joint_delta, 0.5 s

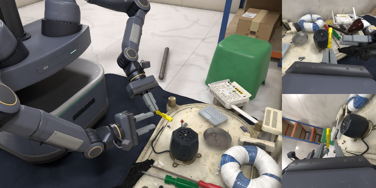R joints 36 100 23 78 80 46 64, 521 11 222, 50 86 -7, 28 -24 -93, 35. L joints 55 97 43 108 -4 -39 80, 501 83 218, 71 -39 -59, -48 -88 0, 3. Torso joints 40. Camera 784 -571 790, -37 72 -58, 89 46 0

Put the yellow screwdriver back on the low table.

R518433541575668312084568 L428471496368699482508498
